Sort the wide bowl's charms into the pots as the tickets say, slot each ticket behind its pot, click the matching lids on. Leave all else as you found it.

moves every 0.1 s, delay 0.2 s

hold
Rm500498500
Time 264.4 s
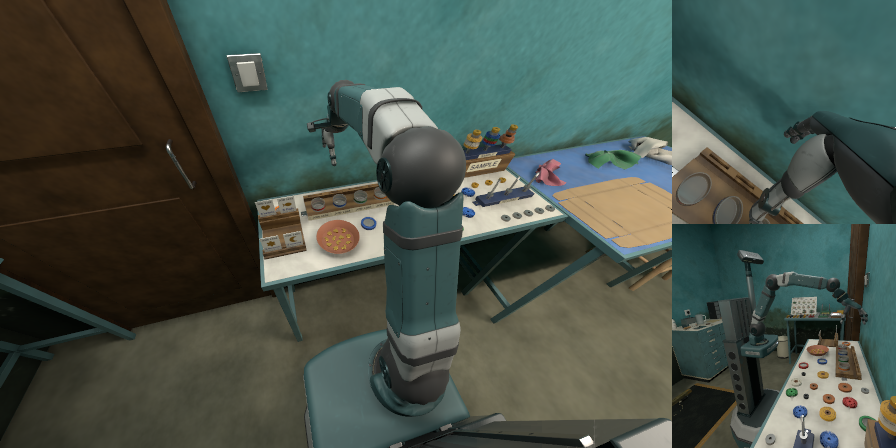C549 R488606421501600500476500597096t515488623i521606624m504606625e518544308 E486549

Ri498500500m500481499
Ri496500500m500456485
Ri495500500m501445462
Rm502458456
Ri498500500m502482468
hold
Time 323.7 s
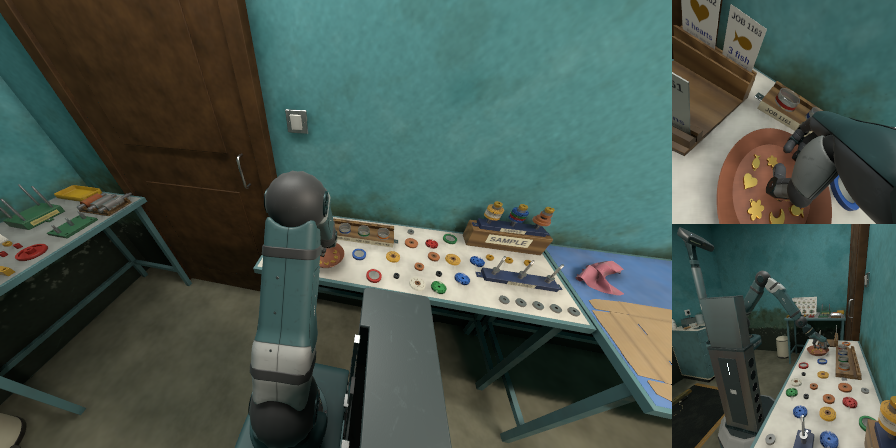C539 R482673414483598508535499593011t517529607i518565607m506543574e477554326 E421539

R499511500501503503500
R499510500
R500506500500500500500
hold
R500501500i500500501
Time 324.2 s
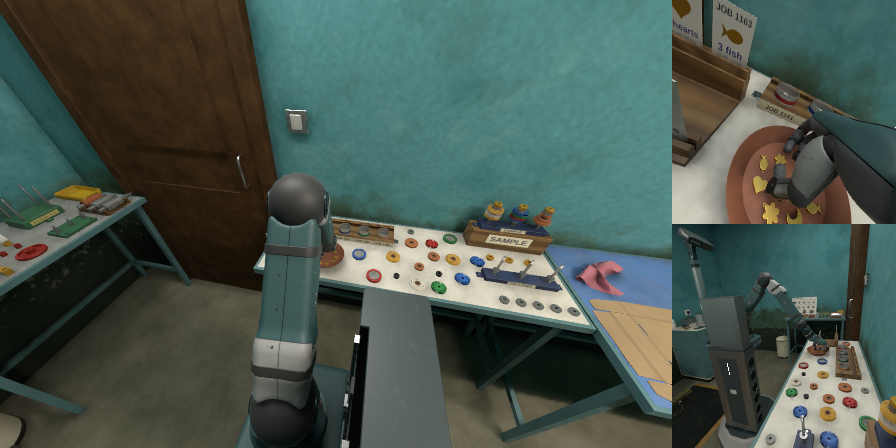C539 R481677415478597511542500591011t517529607i518565607m506543574e477556329 E421539

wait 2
Rt500505500i500495500
hold
Ri501495500
Rt500502500i501495500
Rt500497499i500499499
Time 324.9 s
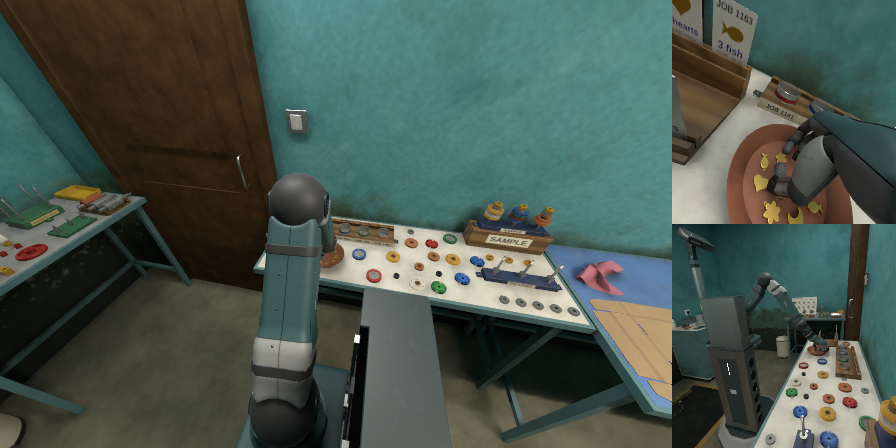C539 R481677415478597511542500591005t517532607i518561608m506543574e477557329 E421539

Rt500499498i500498498m500500499
Rt500502498i500498498m500500497
R500499500i501497499
Rm500500497
R500499500t501500500i500498499m500500497
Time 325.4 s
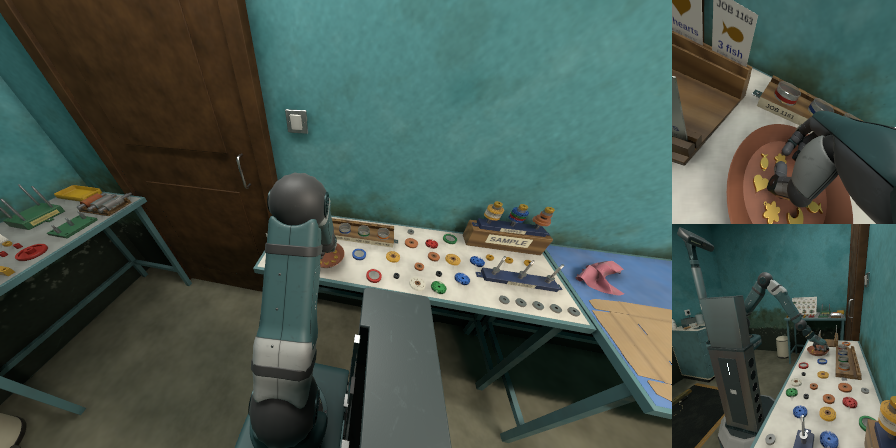C539 R481677415478597511542500591004t517532605i518559607m506543572e477556329 E421539

R500499500m500500497
hold
Rt499501499i500497499
hold
hold
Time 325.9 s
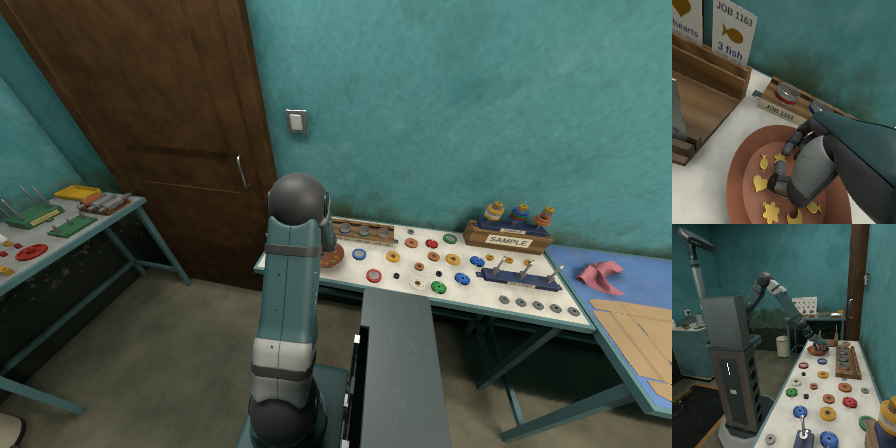C539 R481677415478597511542500591004t518532606i518559607m506543568e477556329 E421539

R500497500
R500493500
R500485499500499499500
R501478500499498498500
R508471503499498497500
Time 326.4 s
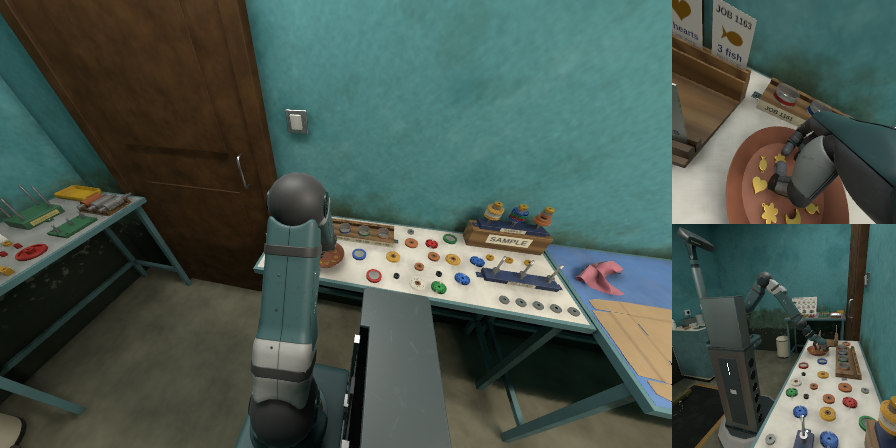C539 R481675415478597510542500591004t518532606i518559608m506543568e477555327 E421539

R517468506499498496500
R530476510498500496500
R541488513498502496500
R547496515498502495500
R548500515498502495500
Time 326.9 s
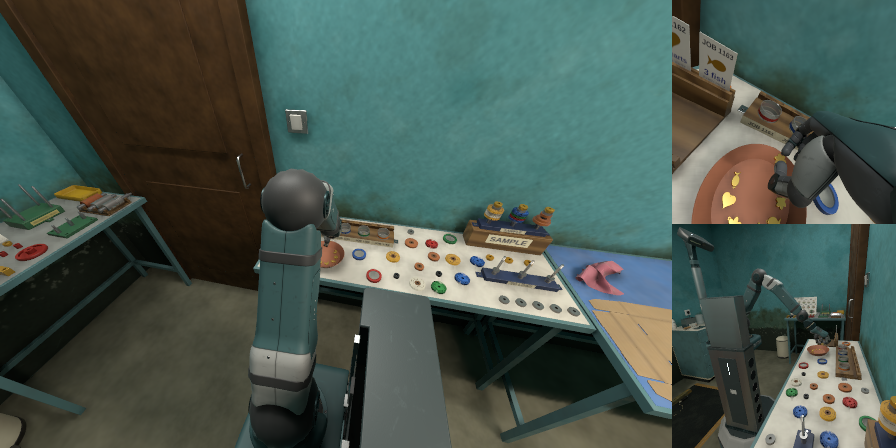C539 R491661418484598508540499591004t518532606i518559608m506543568e480552322 E421539

R548500515499502496500
R549500515499502496500t500502499
R549500515498502496500i501497499m500501499
R548500514498501496500t500503499i501496499m500501498
R548500514498501496500i501496498
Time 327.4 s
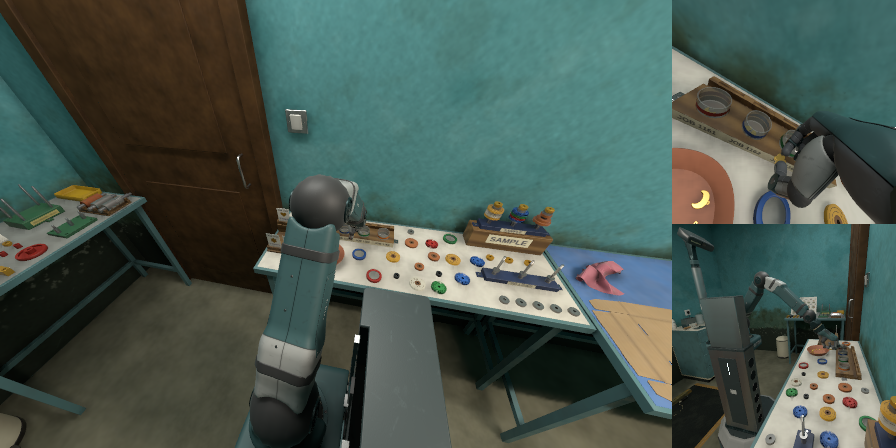C539 R517661426492600505544500590004t518533606i518559608m506543568e489559329 E421539

R547500514499501496500m500500498
R541503512499500496500m500500498
R533506509499500497500
R522509506499500498500
R512511503t500502498
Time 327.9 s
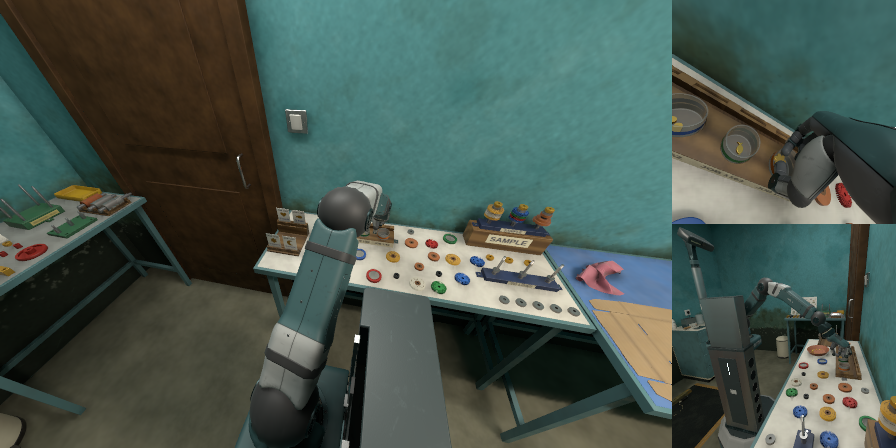C539 R541662433499600501545500589004t518533607i519559608m506544565e499569336 E421539

R505507501t500501499i500497499m500500502
R502502500
Rm500500502
Rm500500502
Ri501498499m500500501
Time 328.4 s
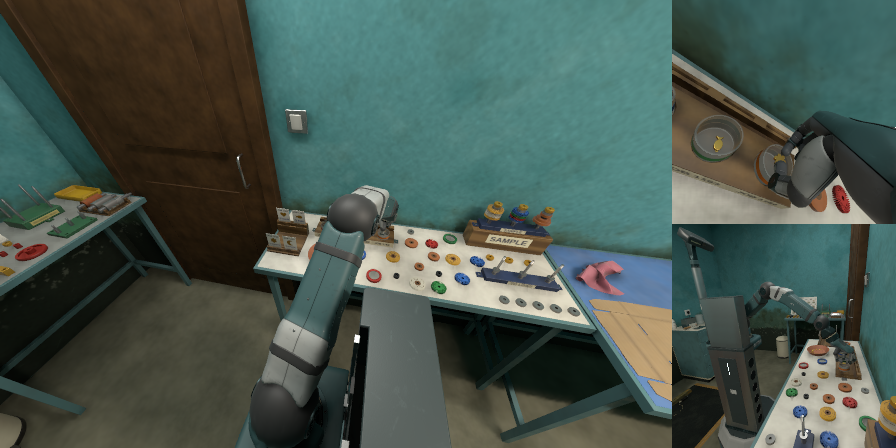C539 R545665435500600500545500589004t518533607i518559608m506544566e501571337 E421539

Ri500499500m500500499
Rt500499500i500501500m500500499
Rt500496501i499503500
Rt500494501i499506500
Ri499507500m500499503
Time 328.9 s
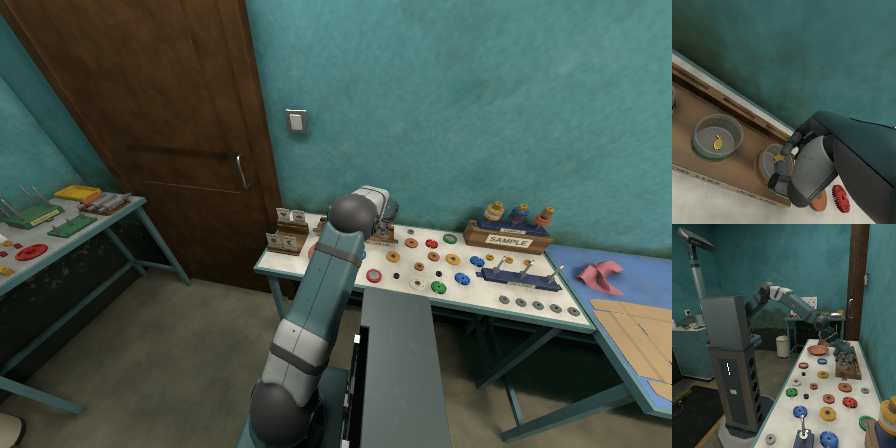C539 R546665435500600500545500589005t518532606i518559608m507544566e501571337 E421539

Rt500498499m500499505
Ri500502499m500500506
hold
Rm500500503
R499499499
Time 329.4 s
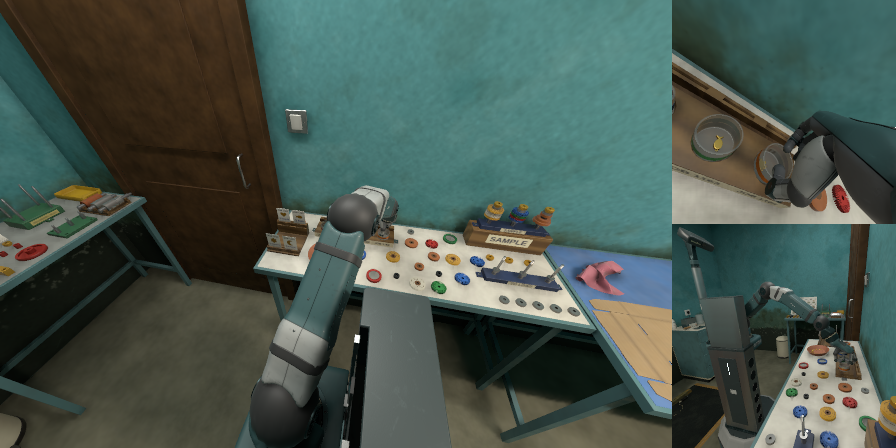C539 R545665435500600500545500589013t518527606i517566608m507543572e501571337 E421539

R494494497501499500500
R487490493501498499500
R476491486502497499500
R466496480503496499500
R460498477503495499500
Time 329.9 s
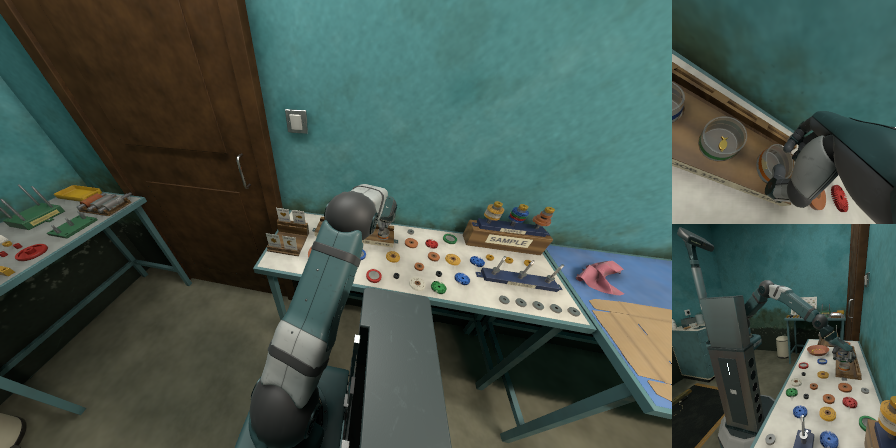C539 R542663432501600501543498590013t518527606i517566608m507543574e498566334 E421539

R459499476503495499500
R457500477503495499500
R457501477503494499500
R457501476503494499500
R457500476504494499500
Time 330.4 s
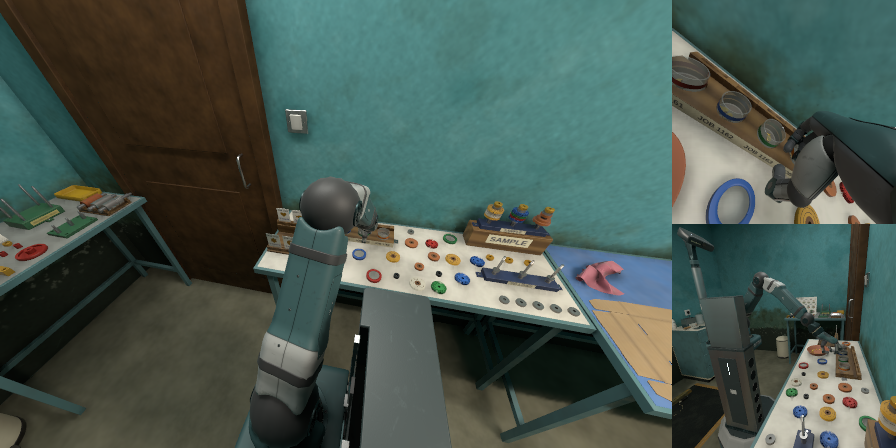C539 R520662420503600508534491593013t518527606i517566608m507543574e488554324 E421539

R456501477504493499500
R457503477503493499500
R461507479502493500500
R466511482502494500500
R476514488502496500500
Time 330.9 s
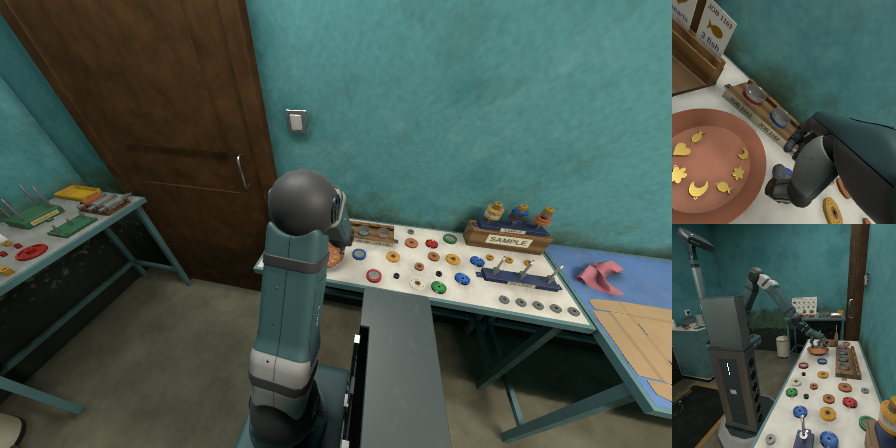C539 R498663408504599516522483596013t518527606i517566608m507543574e479548315 E421539

R486516493501497500500
R493511497
hold
hold
hold
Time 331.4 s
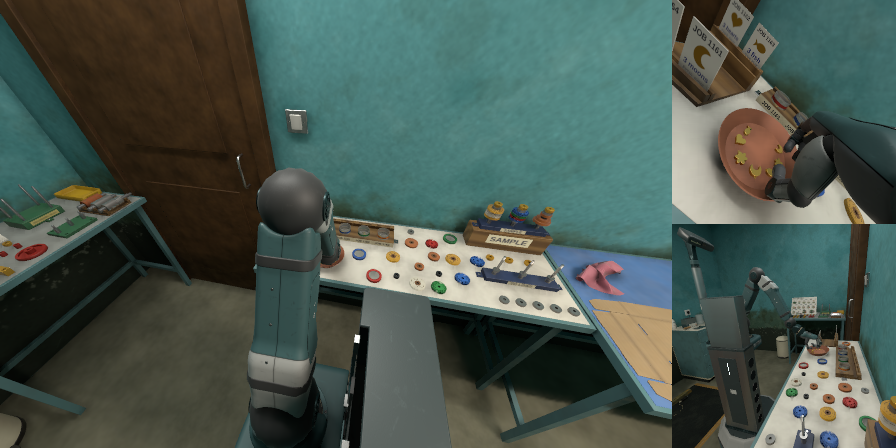C539 R489669403504598519516481597013t518527606i517566608m507543574e478549317 E421539

R498500503504500500500
R497500504508499499500
R496500505511499498500
R495500506513499498500
R495500506513499498500
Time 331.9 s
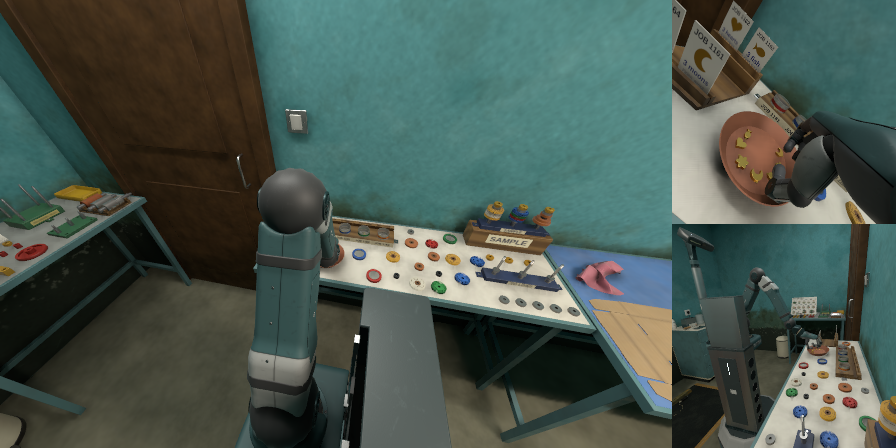C539 R488669404504596526515473595013t518527606i517566608m507543574e478550319 E421539

R496502505511499498500
R497507504508499499500
R498512502504500500500
R499511501502500500500
R500506501
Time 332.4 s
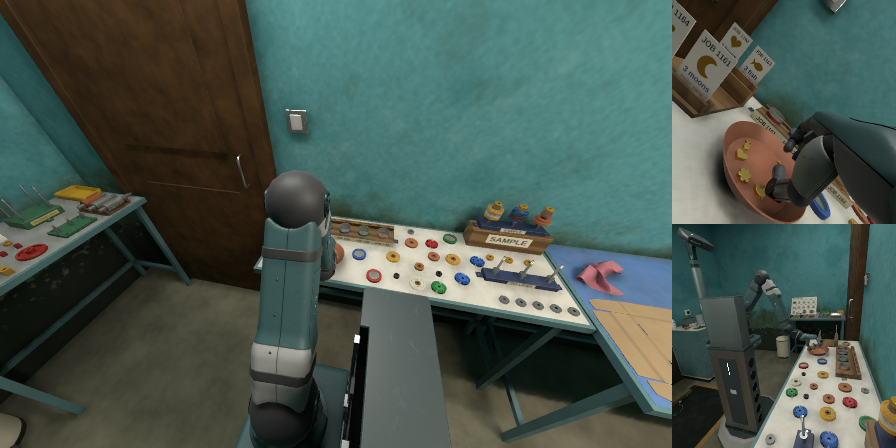C539 R486671408506589544513455589013t518527606i517566608m507543574e478555327 E421539

R500502501
R500501503
R500500508t499500500
R500500513
R501500515
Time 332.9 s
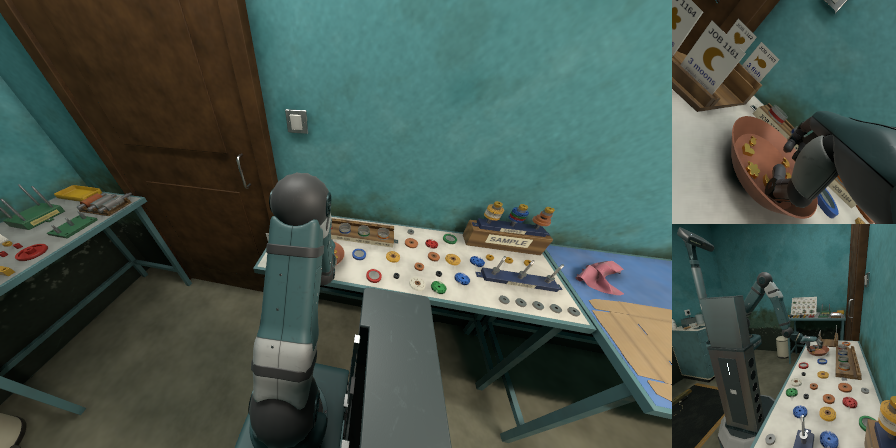C539 R486673409506589545512454588013t518527606i517566608m507543574e478557329 E421539

R501499514500500500500
R500496508
R499494501499500500500
R500492497497501501500
R501492495494502503500
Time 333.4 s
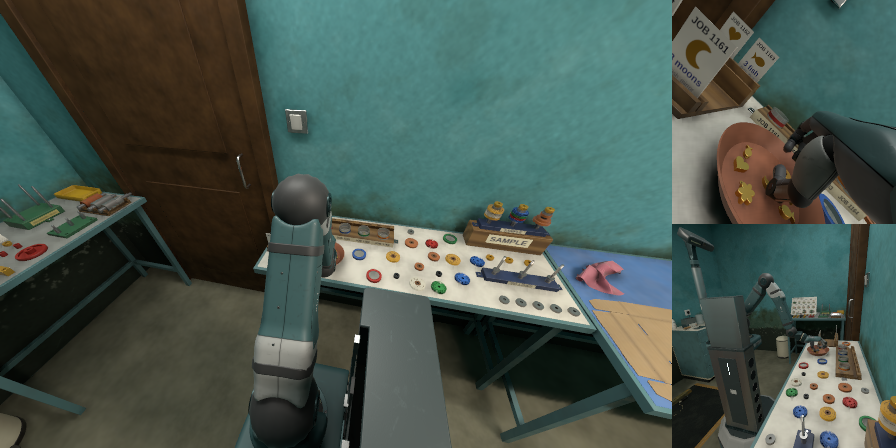C539 R486672415506589545512455588013t517527606i517566608m507543574e478557330 E421539

R502496494490503506500
R503500492487505507500
R503502491485505508500
R503502490484505508500
R503502491486505507500
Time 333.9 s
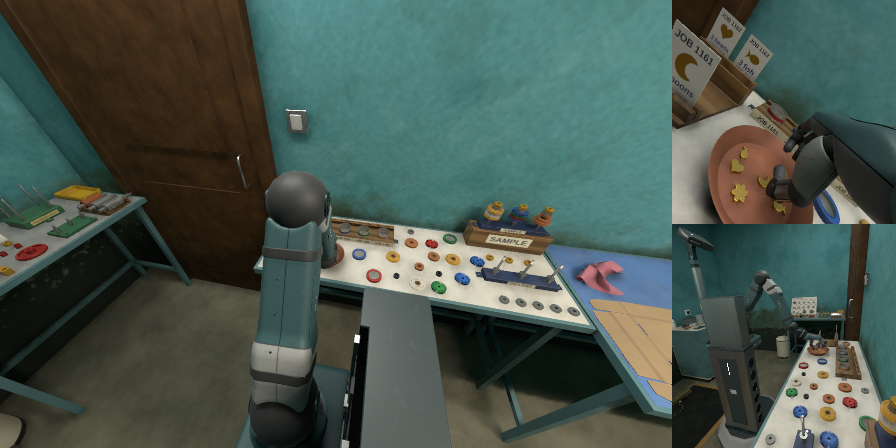C539 R486670411499596529521472594013t517527606i517566608m507543574e478552323 E421539

R503502492487505506500
R503502494489504505500
R502501495492503503500
R501500497496502502500
hold
